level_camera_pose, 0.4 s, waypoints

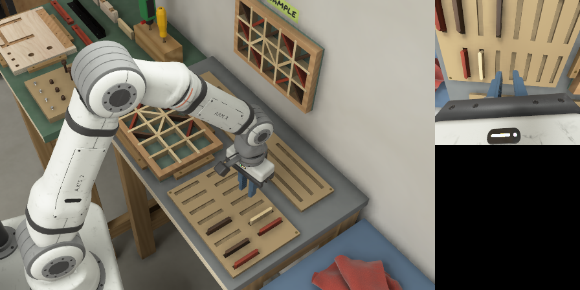R 76 998 740, -1 100 0, -71 -1 70, 20. Camera 1049, 0 75 66, 100 0 0
R519749435499600500429499570020

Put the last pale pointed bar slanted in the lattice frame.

R527754422500600499443500582020
